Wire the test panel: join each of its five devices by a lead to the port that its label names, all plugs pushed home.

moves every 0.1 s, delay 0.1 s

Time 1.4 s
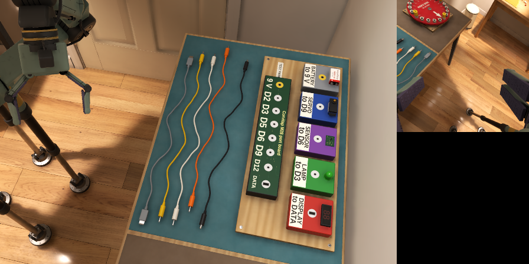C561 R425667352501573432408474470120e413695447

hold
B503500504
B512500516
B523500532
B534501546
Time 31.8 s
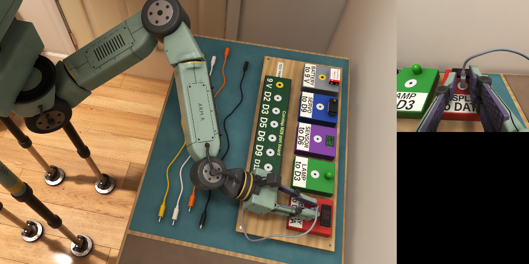C561 R556714319592534479479496402021e480667417

R469468506496500503500e492511523
R475454504492499507500e490501517
R480446501488497513500e492497511
R477454500482493520500e500505503
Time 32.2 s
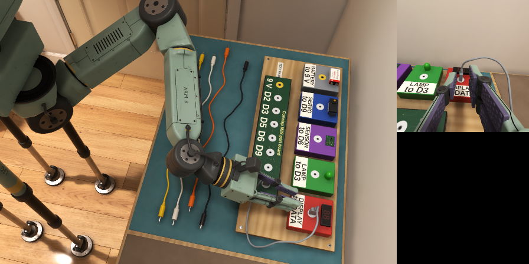C561 R544698321589539477481485403021e476668425

R470469500477489527500e504509499
R467487500477487530500
R465497499477485531500
R463503498478483532500
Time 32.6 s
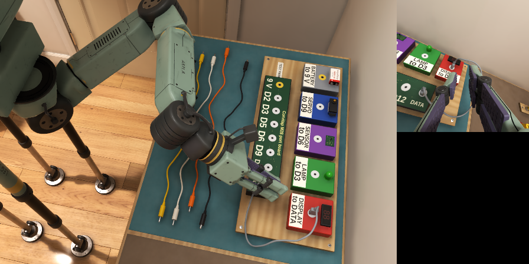C561 R533687322575561474504457410021e478671425

R462506499480482533500e504505497
R460510499481480534500e502503499
R460513499483479533500
R459517499485479534500
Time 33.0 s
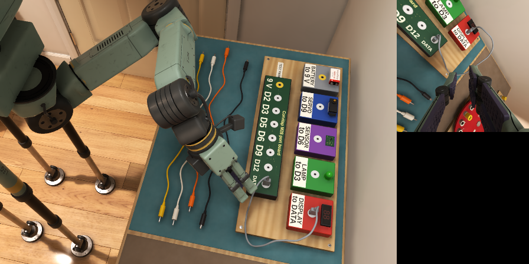C561 R514690322543584468556447437021e480675424

R461521499487479534500
R467532498490481531500
R475544497493484526500
R487546498496490517500
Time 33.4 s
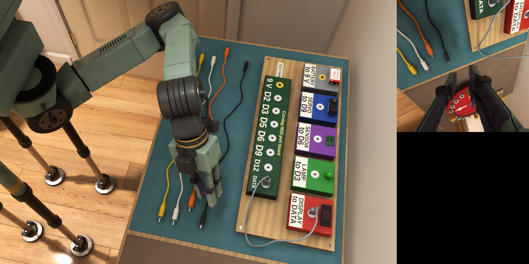C561 R499701322512591461590473466021e480686427

R498538499498496508500
R501521499
R501508499
hold
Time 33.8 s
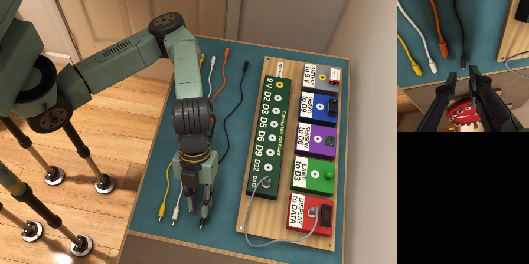C561 R497715321505591459594483472021e480693429

hold
R502508500501499500500
R504517500e501511499
R505522499500499500500
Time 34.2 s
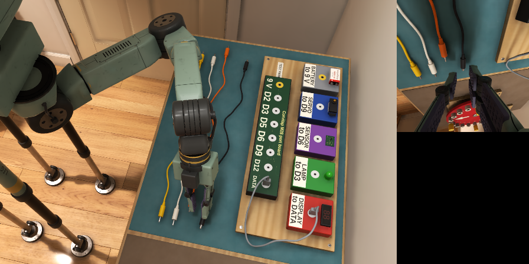C561 R498717321505592460595483473021e480695429

R504522499
R503517500
R502510500
R501505500
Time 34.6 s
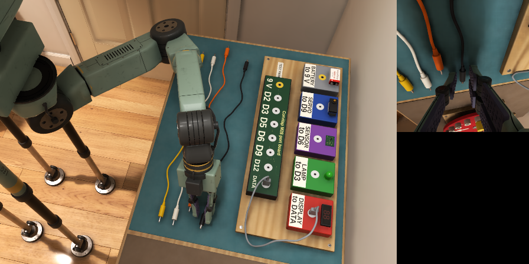C561 R499725321505591460595483473021e480699429

hold
hold
hold
R500502500500499499479
R500503500
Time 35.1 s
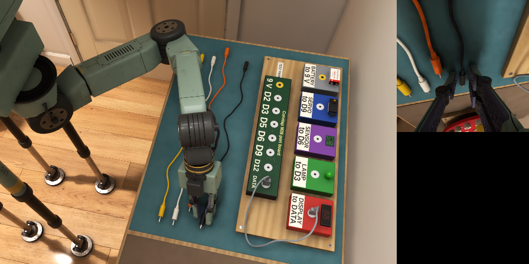C561 R500726321505591460595483473021e480699430

R500502500500500500500
hold
hold
R500488501501501498500
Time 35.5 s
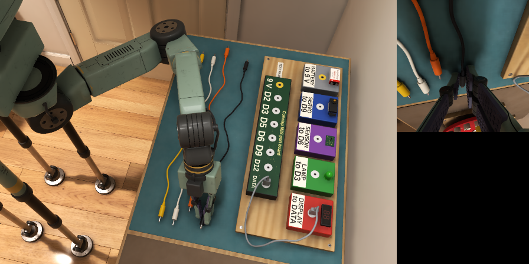C561 R500727321506591460595482474011e480700430

R502474505502503495500
R509467519505508487500
R517468536510513479500
R523476551514517474500
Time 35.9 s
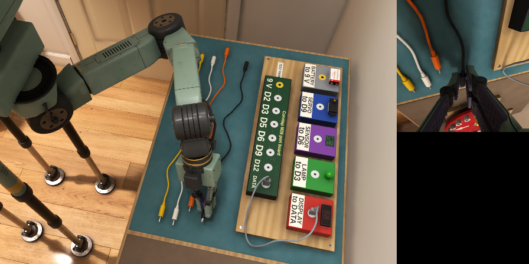C561 R502716326516592464589470464010e477690433

R527483560517519471500e469491535
R529488563518518471500e464499537
R529489563520517472500e461504537
R529490564522517473500e457507536
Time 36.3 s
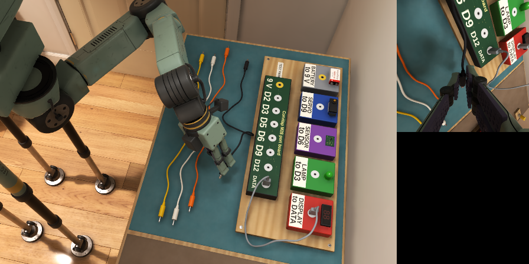C561 R515708352547585477557451434010e462689450

R529491562522516474500e453510534
R529491564523515474500e449513531
R528490563523513475500e448516527
R528491563525512476500
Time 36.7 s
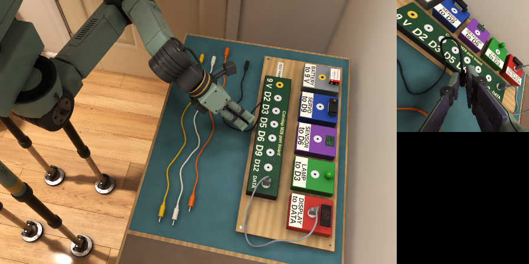C561 R528704379573567488521462410010e441694464

R527494562525511477500
R525504555523509480500
R522514547520507483500
R520522528512504489500e481526502
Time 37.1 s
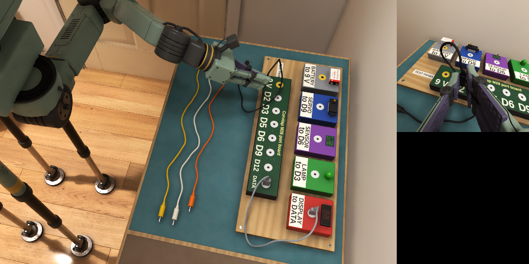C561 R540704405590543495498493400010e422706470

R519525509
R518517500501500499500
R517507498500500500500
R510500499
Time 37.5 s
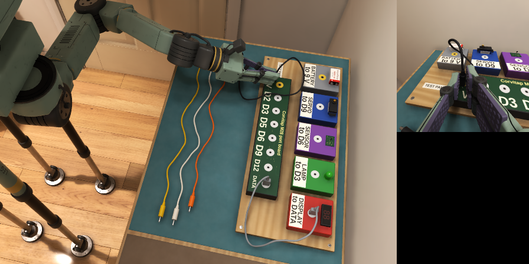C561 R548712410593537496495501400010e424711468

hold
hold
hold
hold
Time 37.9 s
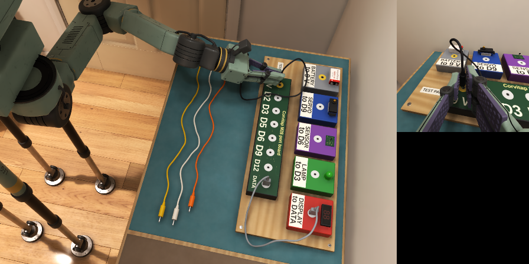C561 R549711409593537496495500400010e425711468

hold
hold
hold
hold
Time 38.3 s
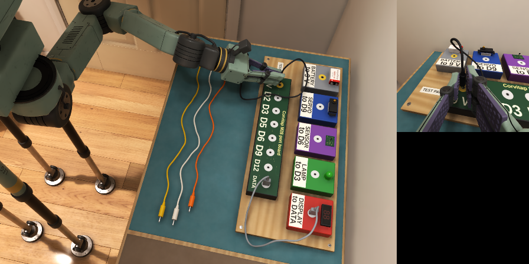C561 R549711409593537496495500400010e425711468

hold
hold
R502502499499500501500
R504504499
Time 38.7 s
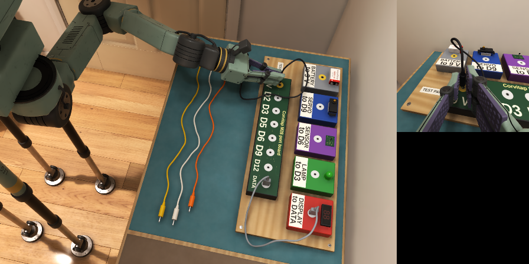C561 R550712409593537495495499400010e426711468

R503504499499500500500
R501504500
R500504500
R500505500500500501500
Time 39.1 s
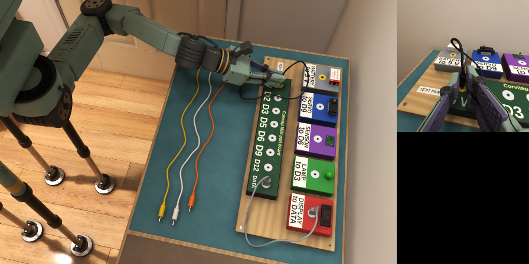C561 R551713409593537495495499400010e426713468

R500506500
R500507500
R500507500500500502500
hold
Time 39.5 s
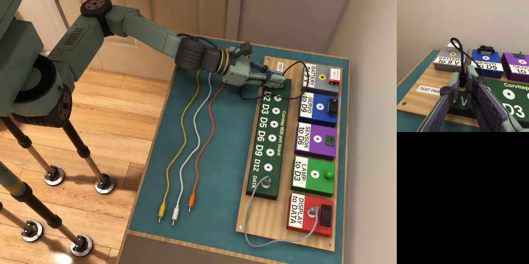C561 R550714409593537495495499400010e426714468

hold
R500508501500500503500
R500511501500500504500
R501513501
R501515501500500505500
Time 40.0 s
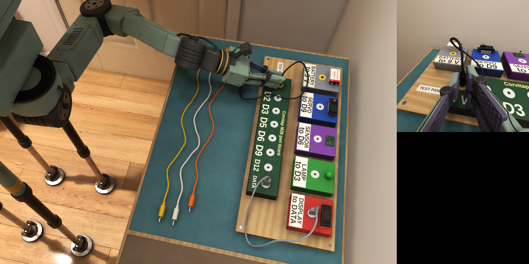C561 R550714409593537495495499400010e426714468

R502517501500500506500
R502516500500499506500
R502516500
hold
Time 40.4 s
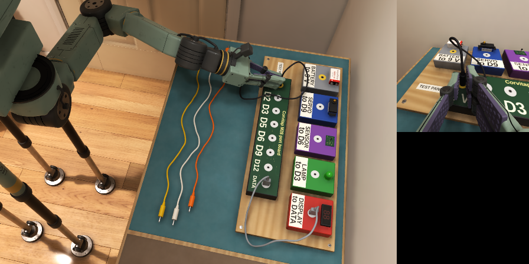C561 R550715409592539495495499400011e426713468

R501511500500500503500
R501507500500500501500e499498501
R501503500500500500500
R501500500500500499500
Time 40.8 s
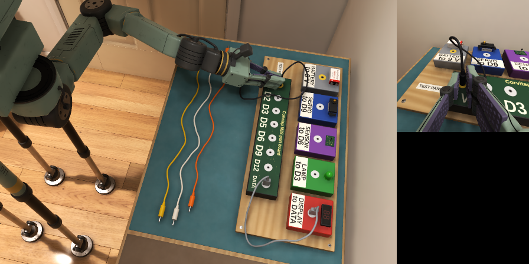C561 R550715409592538495495499400011e426713468

hold
hold
R501500500500500499510
hold
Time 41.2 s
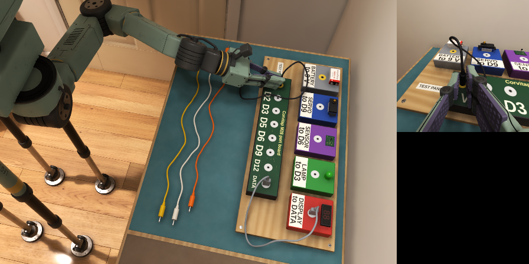C561 R550715409592538495495499400012e425713468

hold
R500500500500500500500
R498499500
R488494501
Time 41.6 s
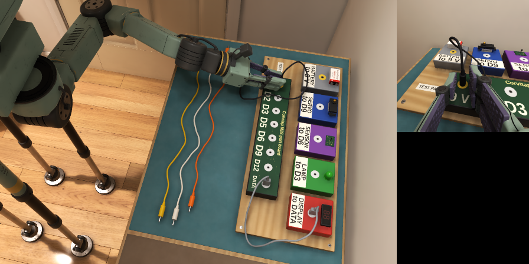C561 R550715409593538495495499400021e425713468

R477487501
R471475502503500502500
R472464503507501504500e482455507
R483452504514504508500
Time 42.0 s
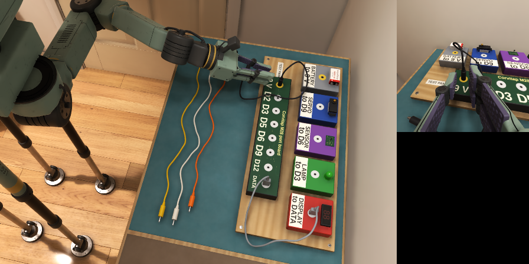C561 R539705410592540496495503400021e418704471

R494445506520507512500
R500456506526511517500
R501473507529515521500
R501488509529518524500e518453482
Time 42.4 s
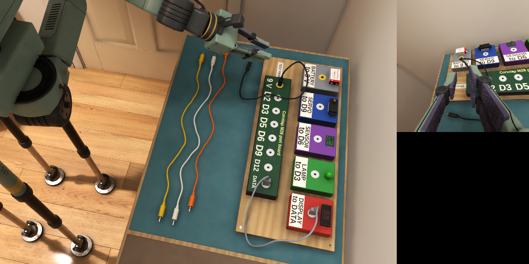C561 R538688413582557501479531407021e418678468

R500496510529521525500e528475485
R500502510527522524500e536493488
R500505511525522524500e540499487
R500508511524523525500e535492484
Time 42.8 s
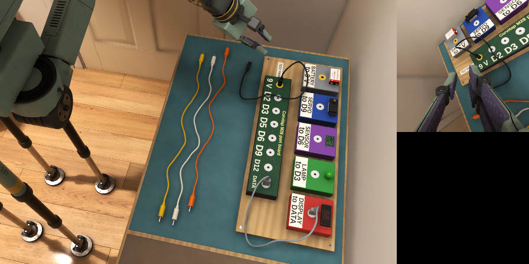C561 R538687418555583510434550444021e433665460

R501510511523524526500e532484479
R501511512522524527500e531484477
R500514512520525528500
R500516512517526529500
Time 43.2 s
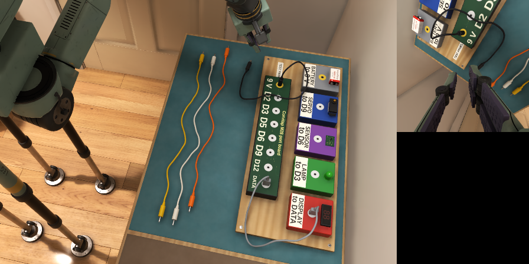C561 R538692423524594524405528489021e447659450

R500519512515525529500
R498531511512523527500
R496542510509520523500e518508491
R495543508506512513500
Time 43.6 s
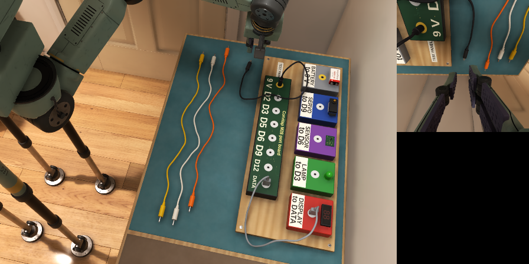C561 R537704428498592538404488524021e458660443

R494535503503504505500
R496521501
hold
hold
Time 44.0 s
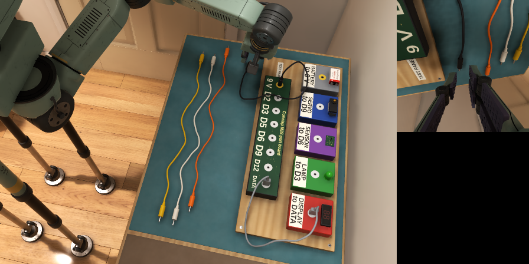C561 R536714429495591541405483527021e458663444

hold
R500509500499505500500
R501518501499510500500
R500522502500508500500
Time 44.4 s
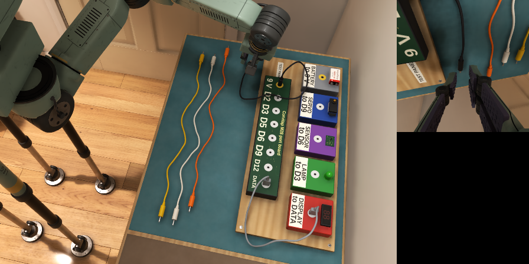C561 R536718429498591540408483534021e457665446

R498523501
R497518500
R498512501
R499505500
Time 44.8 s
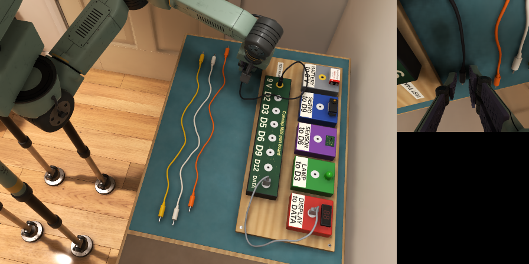C561 R535726429499591541409483537021e456668448

hold
hold
hold
R500502501499501500479
R500503501
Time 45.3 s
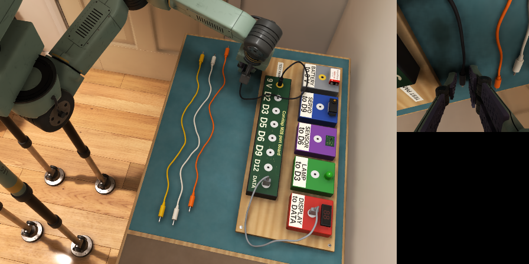C561 R535726429499592540409483537021e456668448

R500503501
hold
hold
R501489500500499498500
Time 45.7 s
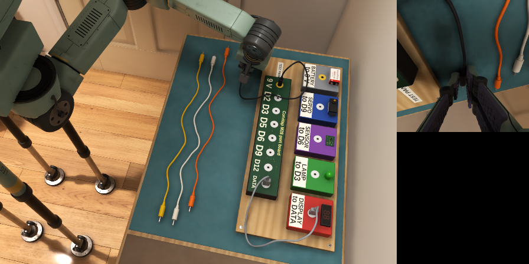C561 R535726430499592540409483538011e456669449

R502475500499498496500
R504460500496494492500
R509454499491489488500
R517459498485484483500
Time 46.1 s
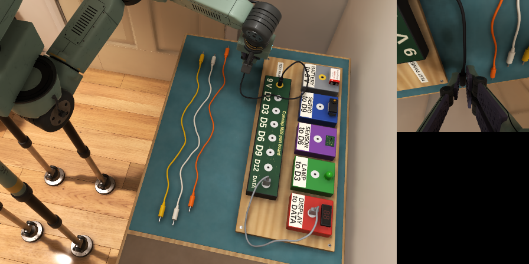C561 R537712429506594534405496530010e452663449

R524468498480479478500
R528474498477476476500
R528477498475477477500
R529479498473477477500
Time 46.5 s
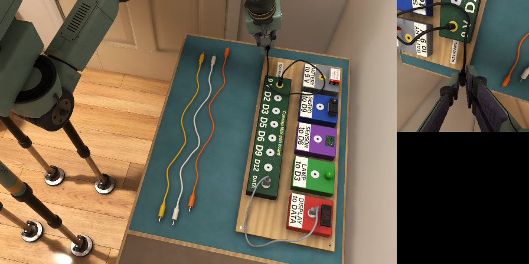C561 R546700428527596511404527498010e449665452

R530482498472477478500
R530485497471478480500
R530488498470479482500
R530491498468480483500
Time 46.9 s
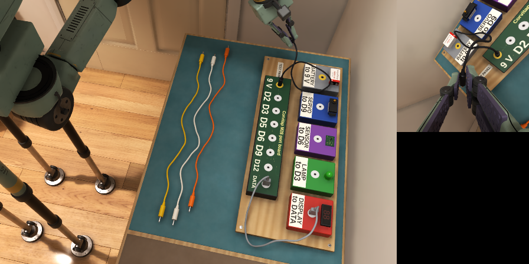C561 R561692427558580483427542446010e445677459

R531494498466481483500
R531497498465483484500
R529502497466485486500
R526519497469488489500
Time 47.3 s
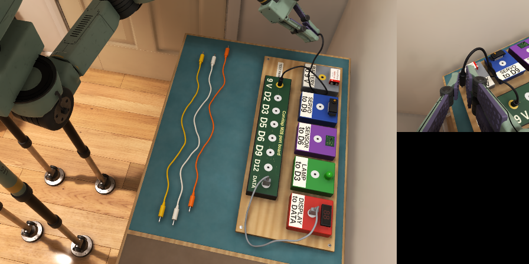C561 R572690426577556468450522416010e444689462

R520535497476491491500
R512544498486495494500
R504543497
R502532489499500500500
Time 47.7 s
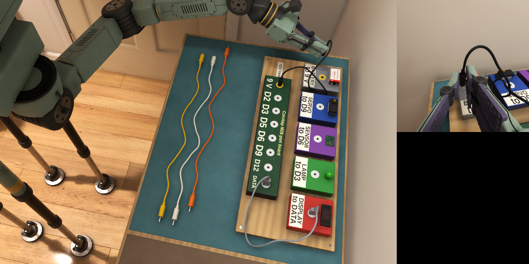C561 R580704425585537463461500408010e443709462

R503519480
R504509479
R504502483
R502500490
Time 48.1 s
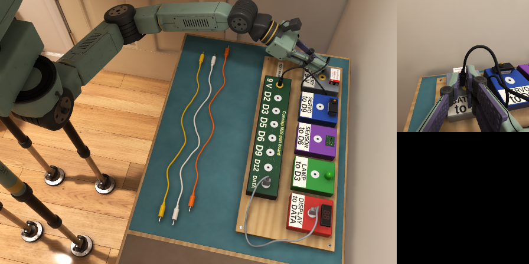C561 R581712417585537463461499408010e444714460

hold
hold
hold
R500502501499499500500
R500504501497498501500
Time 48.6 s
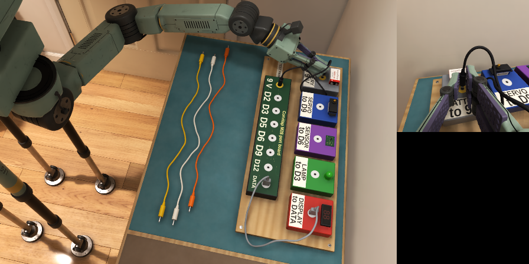C561 R581712416585537463461499408010e445714460

R500504501
R500503500
R500504500
R501505500
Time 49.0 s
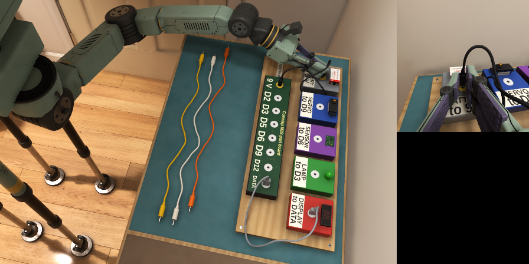C561 R581713416586537464462497407010e444715460

R501506500500500501500
R501507499
hold
hold
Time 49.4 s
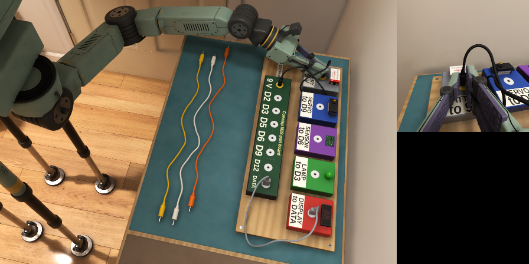C561 R581714417586536464462497407010e444716460

hold
R501508499501500503500
R502511498
R502513498501500504500
R502515498501500505500
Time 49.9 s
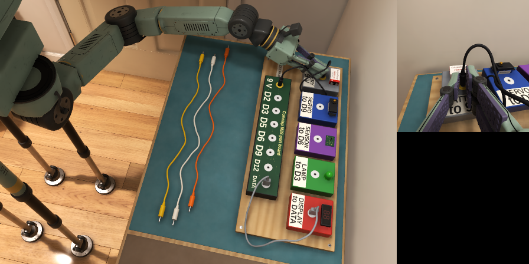C561 R581714416586537464463497407010e444715460

R502517498
R502518498501501505500
R502516498
R502515498501500504500
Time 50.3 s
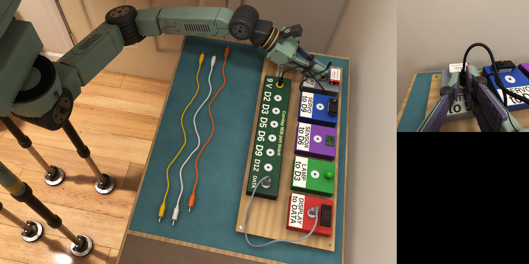C561 R581715416585539464462497407010e445715460

R501512499500500502500
R501508499500500501500
R501504499500500500500
R501501499499500500500
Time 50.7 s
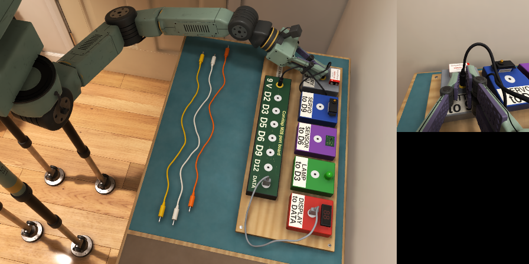C561 R581715416586537464463497407010e444716460

hold
R501500499
hold
hold
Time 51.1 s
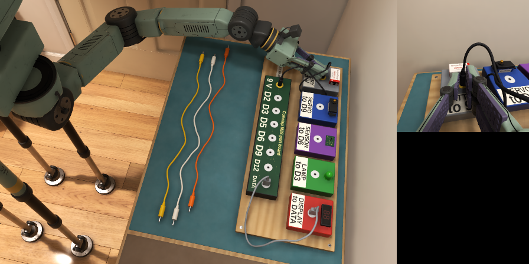C561 R581715416586537464463496407010e444716460

R501500499500500500510
hold
hold
hold
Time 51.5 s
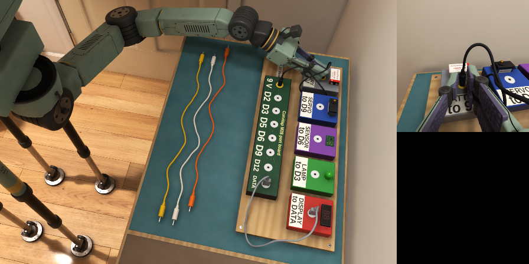C561 R581715416586537464463496407020e444716460

R494497502
R483492506
R474482509499500501500
R468472508498500502500
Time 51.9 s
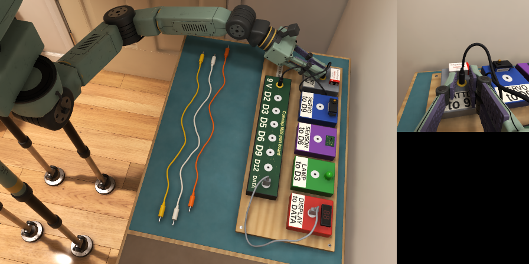C561 R577713418586537464463496407020e439715463

R470462499495499506500
R476451488492497510500
R475451475488495515500
R468460463484492521500
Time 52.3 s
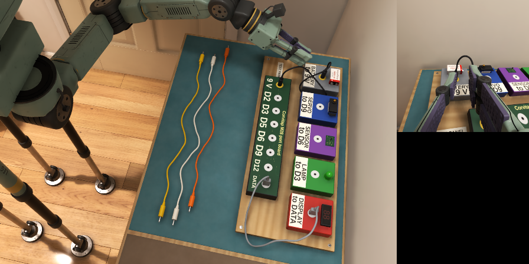C561 R565695416583543463467484407020e435701466

R461475455482489525500
R457489450482486527500
R456499449483485527500
R454502447484484527500
